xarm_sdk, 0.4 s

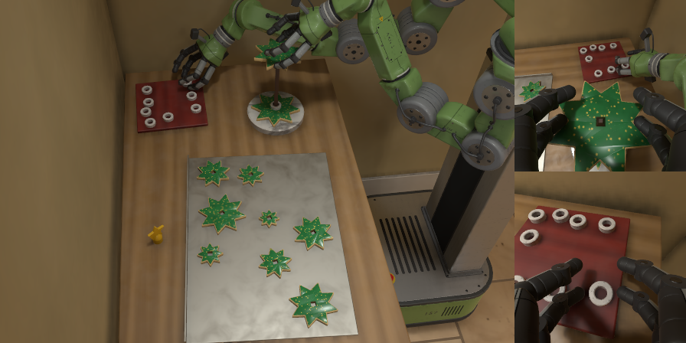R 763 -235 897, 74 20 -65, 27 -96 0, 36, tips 18 -26 147, 18 26 147, -18 27 146, -18 -27 146. L 528 -94 1098, 75 -15 -64, -20 -98 0, 62, tips 18 43 146, 18 -35 146, -18 -46 147, -18 48 146. Base. Camera 720 1025 2013, -8 -62 -78, -99 12 1
right.set_servo_cartesian([762.6, -235.0, 897.4, 179.6, -49.8, 16.0])
right.set_gripper_position(246)
right.move_thumb(18.4, -26.2, 146.6)
right.move_index(18.4, 26.3, 146.7)
right.move_middle(-18.4, 26.8, 146.2)
right.move_ring(-18.4, -26.6, 146.2)
left.set_servo_cartesian([528.2, -93.5, 1097.8, -179.8, -49.9, -11.7])
left.set_gripper_position(416)
left.move_thumb(18.4, 43.2, 146.5)
left.move_index(18.4, -34.5, 146.4)
left.move_middle(-18.4, -46.4, 146.6)
left.move_ring(-18.4, 48.3, 146.1)
base.move(0.0, 0.0, 0.0)

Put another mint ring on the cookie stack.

right.set_servo_cartesian([762.4, -234.8, 896.2, 179.6, -49.8, 16.0])
right.set_gripper_position(111)
right.move_thumb(18.4, -15.3, 144.7)
right.move_index(18.4, 13.7, 143.8)
right.move_middle(-18.4, 15.0, 144.4)
right.move_ring(-18.4, -15.4, 144.4)
left.set_servo_cartesian([527.6, -93.9, 1038.4, -179.8, -49.8, -11.7])
left.set_gripper_position(418)
left.move_thumb(18.4, 43.0, 146.5)
left.move_index(18.4, -34.7, 146.4)
left.move_middle(-18.4, -36.3, 146.3)
left.move_ring(-18.4, 38.2, 146.1)
base.move(0.2, 0.1, 0.0)
